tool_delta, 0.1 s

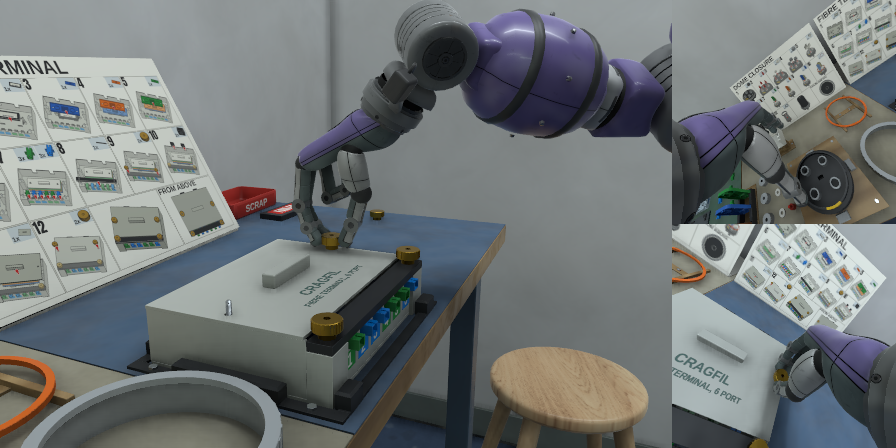R -6 172 619, 0 100 0, -88 0 47, 15, tips 15 31 124, 24 61 125, 6 61 125, -10 43 56. L -212 -10 151, 0 100 0, 91 0 -42, 96, tips 15 12 123, 21 -106 124, 4 -106 125, -13 -107 122. Base. Camera 245, 0 25 97, 100 1 0

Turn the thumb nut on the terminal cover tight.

R500499499499499530501t499499500i500501500m500501500r500499501 L500500500 B500500500
